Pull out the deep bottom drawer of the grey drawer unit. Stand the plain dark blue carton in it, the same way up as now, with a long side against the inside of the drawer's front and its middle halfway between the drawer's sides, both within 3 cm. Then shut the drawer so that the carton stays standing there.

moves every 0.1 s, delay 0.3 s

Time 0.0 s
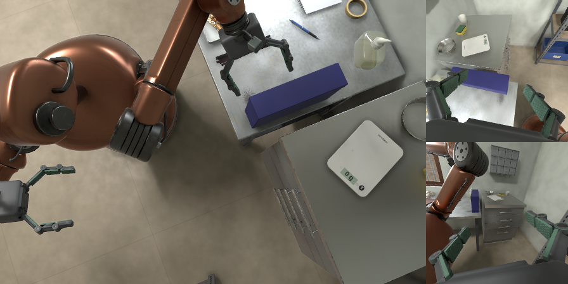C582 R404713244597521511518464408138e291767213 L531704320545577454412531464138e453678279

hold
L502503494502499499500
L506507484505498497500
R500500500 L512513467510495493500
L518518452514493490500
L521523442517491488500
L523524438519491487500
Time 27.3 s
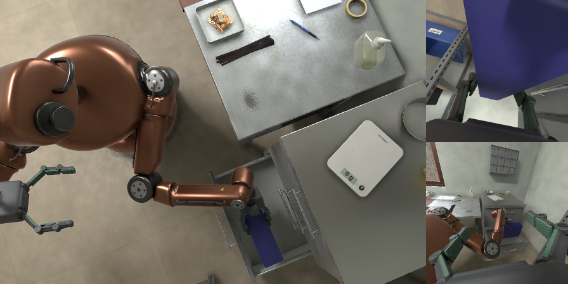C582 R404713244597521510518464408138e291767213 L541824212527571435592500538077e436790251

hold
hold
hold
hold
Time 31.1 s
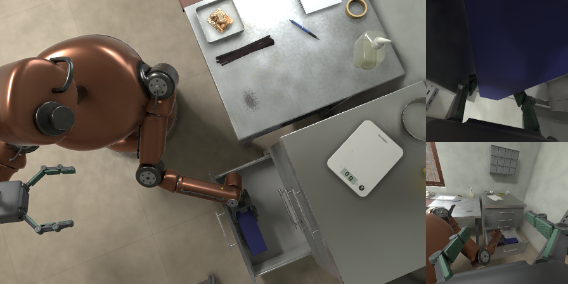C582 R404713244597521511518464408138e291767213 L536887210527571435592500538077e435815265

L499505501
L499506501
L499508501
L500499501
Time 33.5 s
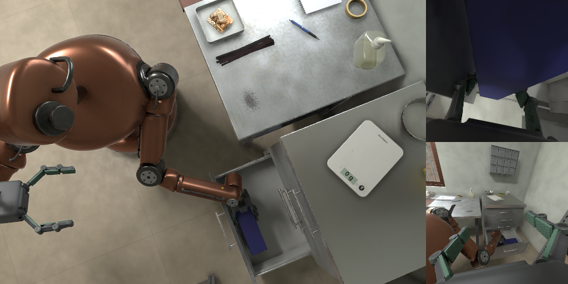C582 R404713244597521511518464408138e291767213 L536887210527571435592500538085e435815266

L501447489504501500500e497476483
L502450480507502500460e502473482
L502459466512502500460
L503469455516503500460
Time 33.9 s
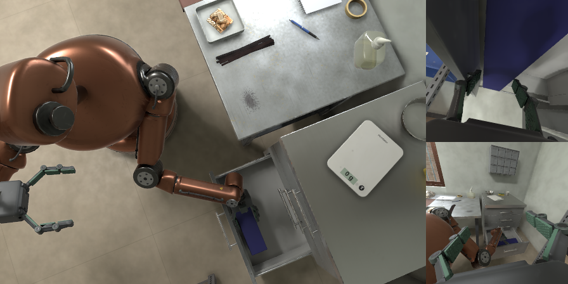C582 R404713244597521511518464408138e291767213 L536875209527571435593500538085e433810262

L501477447520504498460
L500483447521503496460
L494489455520502494460
L489495464519500491460
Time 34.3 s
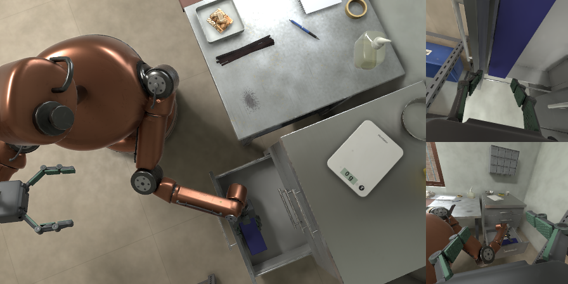C582 R404713244597521510517464408138e291767213 L537861198525580445594495534070e437801256

L483502476517498488460
L479506483516497485461
L476508489515497483500
L475509491515497482500
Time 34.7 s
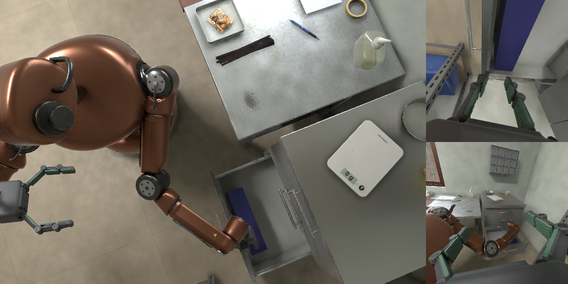C582 R404713244597521510517464408138e291767213 L535858183530589465593480530034e442797253

L474509491515496482500
L475510491515496483500
L475510493515496483500
L477512497514496483500
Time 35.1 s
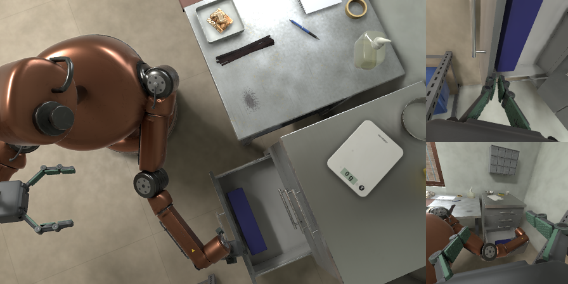C582 R404713244597521510518464408138e291767213 L527861179548586483586457527000e438801256

L479514505512496483500
L480517514509495483500
L483522526507495483500
L484525533506495483500
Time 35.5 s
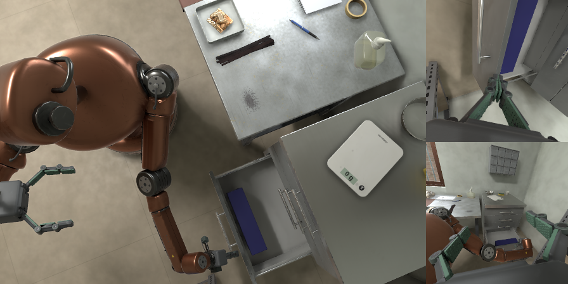C582 R404713244597521510517464408138e291767213 L519864177565576500574436521000e443803256

L487525536505495485500
L489522534504495486500
L492516528502496489500
L493512520502497492500
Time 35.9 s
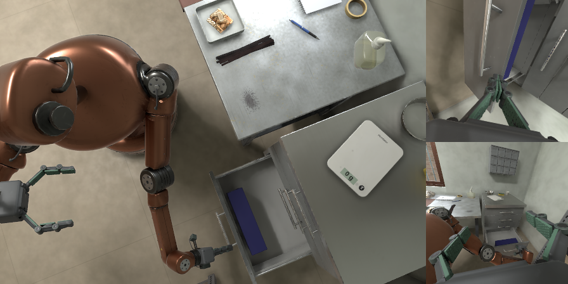C582 R404713244597521510518464408138e291767213 L513872185579561511558421519000e442810261

L496506511
L499502505
hold
hold
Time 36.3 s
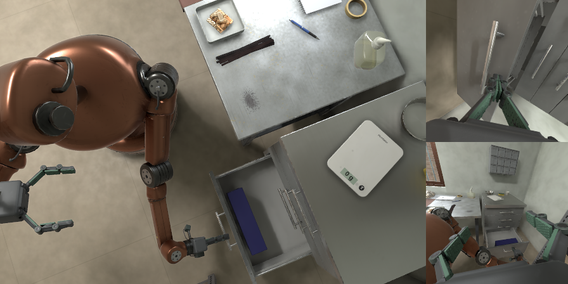C582 R404713244597521511518464408138e291767213 L510877194585550516547414519000e441815264

hold
hold
hold
hold
L500500500
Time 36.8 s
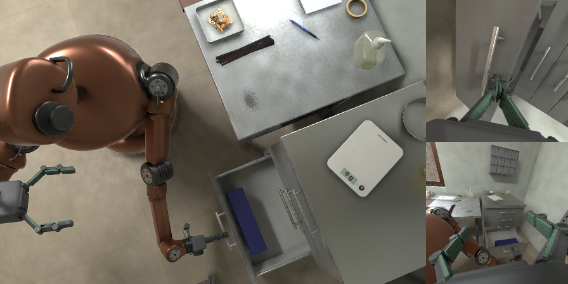C582 R404713244597521511518464408138e291767213 L510878195585549517547413518000e441815265

hold
hold
L500500500
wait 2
L503500501
L506499502
L511499505
L516499507
L524500511e496509508
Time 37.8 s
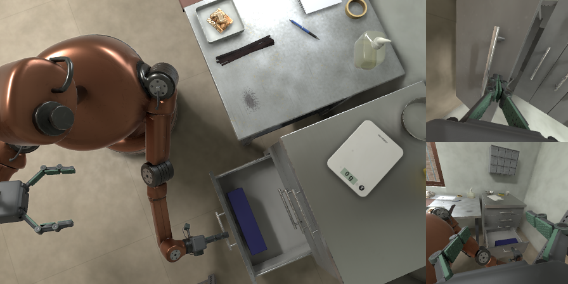C582 R404713244597521511518464408138e291767213 L511878195585549517547413519000e442816265

L533500514
L544499518
L554499522
L559499524
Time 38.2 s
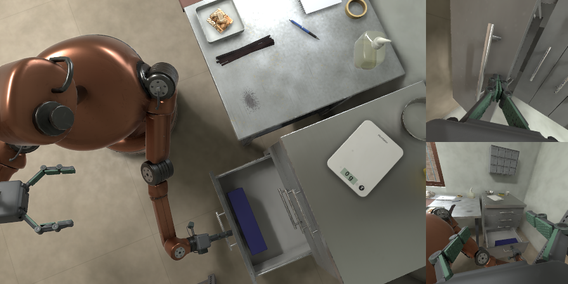C582 R404713244597521510517464408138e291767213 L516878197585550516547414518000e440818267

L560499525
L560499525
L560499526e521509507
L560499526e523507506
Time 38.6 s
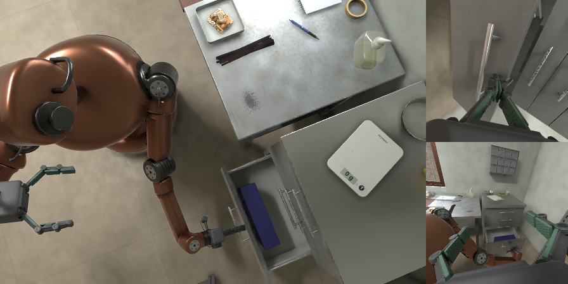C582 R404713244597521511518464408138e291767213 L534878204585550517547414519000e444823270

L560499526e525505505
L559499525
L558499525
L553499523
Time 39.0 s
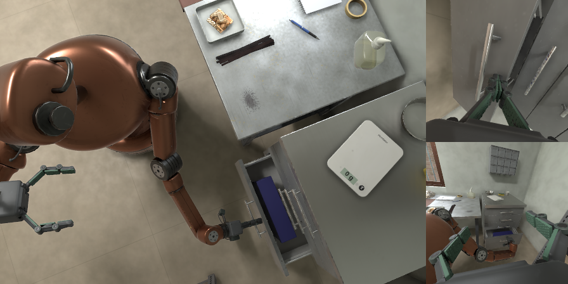C582 R404713244597521511518464408138e291767213 L554878212585550516547414519000e451825273

L548499521
L540499517
L533499515
L526499512
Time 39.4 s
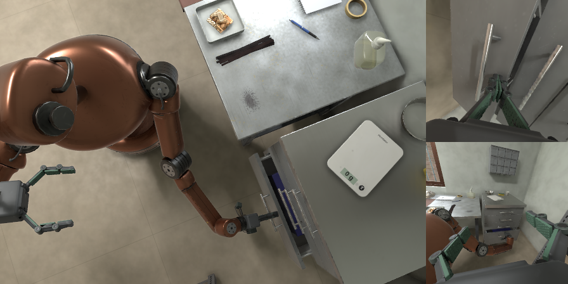C582 R404713244597521510518464408138e291767213 L572878220585550516547414519000e461827274

L521499510
L516499508
L512500505
L507500503
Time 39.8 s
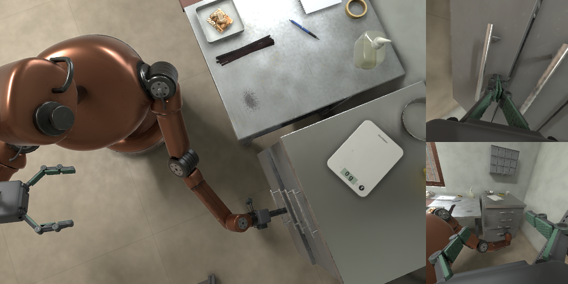C582 R404713244597521510518464408138e291767213 L581878224585550517547414519000e467827275

L505500502
hold
L505500501
hold
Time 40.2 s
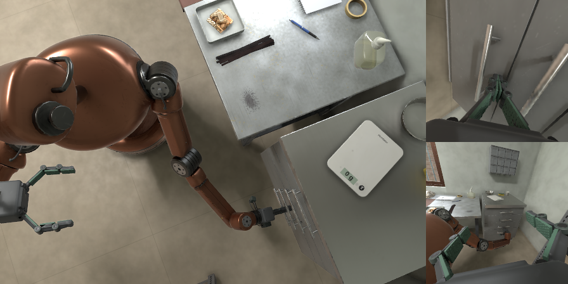C582 R404713244597521510517464408138e291767213 L584878225585550517547414519000e469826276

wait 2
L501500500
L496500498
L486498495e485501498
L474496492500501500540e475502497
L461493489500501500540e465503497
L455490490500500500540e461503498
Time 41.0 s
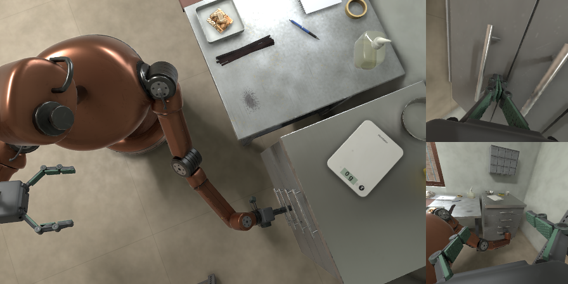C582 R404713244597521511518464408138e291767213 L584878225585550517547414519000e469826275

L451488491500500500540e458502499
L450487492500499500540e458501500
L453487492500499499540e462499501
L459489493500499499540
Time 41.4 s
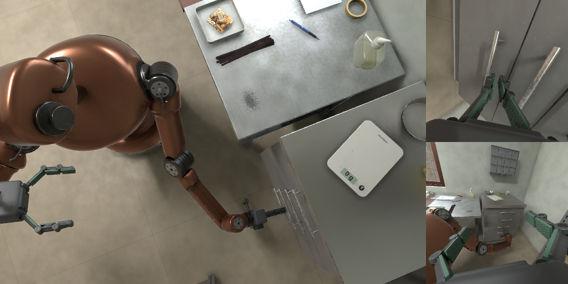C582 R404713244597521511518464408138e291767213 L571875222585550516547414519018e456827275

L469492495500500499540
L479494497500500500540
L489497499500500500540
L495498499500500500540
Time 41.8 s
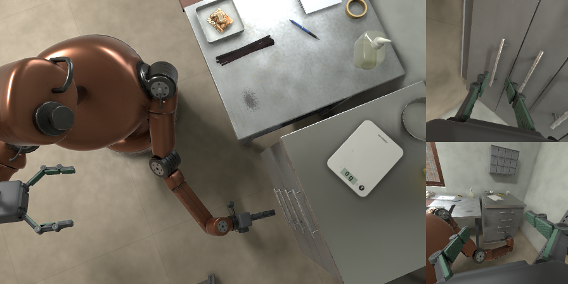C582 R404713244597521511518464408138e291767213 L556871219585550516547414519054e444827275

L499499499500500500534
L500499500
hold
hold
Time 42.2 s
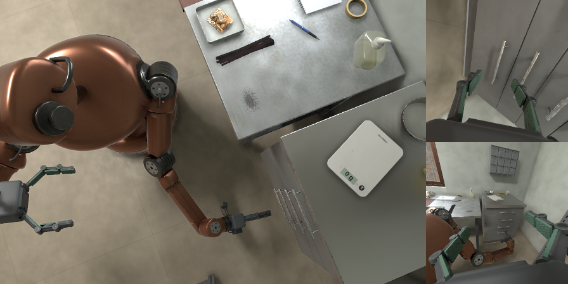C582 R404713244597521511518464408138e291767213 L551870218585550516547414519090e441827275

hold
L500500500
hold
hold
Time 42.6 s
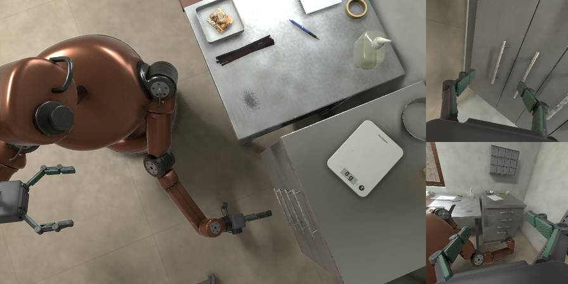C582 R404713244597521511518464408138e291767213 L551870218585550516547414519110e441827275

hold
hold
hold
hold
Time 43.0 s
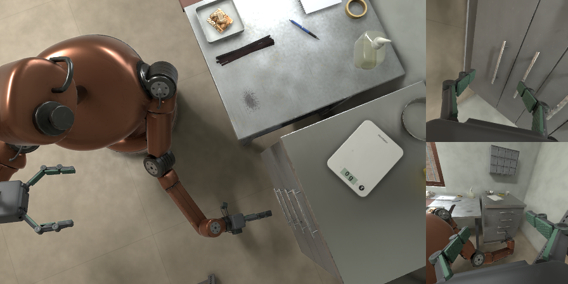C582 R404713244597521511518464408138e291767213 L551870218585550516547414519110e442827275

hold
hold
hold
hold
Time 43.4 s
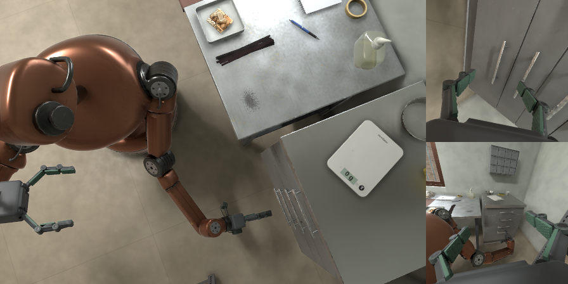C582 R404713244597521511518464408138e291767213 L551870218585550516547414519110e442827275

done
